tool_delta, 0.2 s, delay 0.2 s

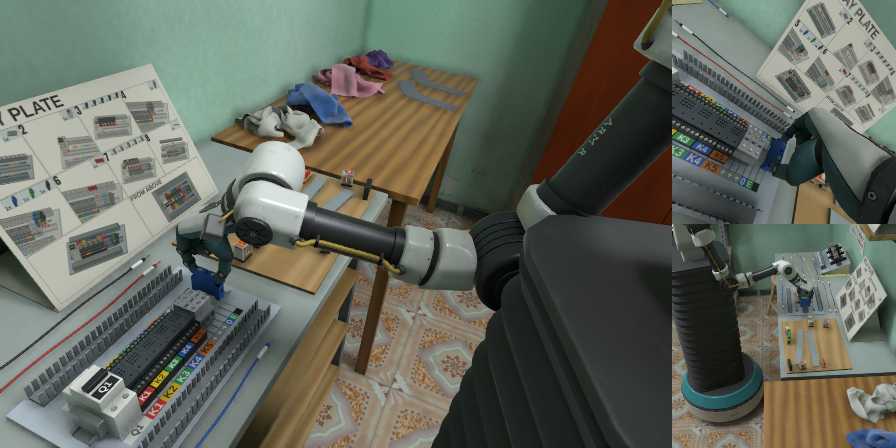R -153 464 503, -1 100 0, -92 0 39, 20, tips 15 22 124, 15 69 125, 6 45 63, -10 42 56, -22 41 51. Base. Camera 1322, 6 57 82, 99 -11 0

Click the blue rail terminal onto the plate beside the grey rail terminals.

R513497510500500499485t501517496i503482495m500500500r500500501l500500500 B500500500
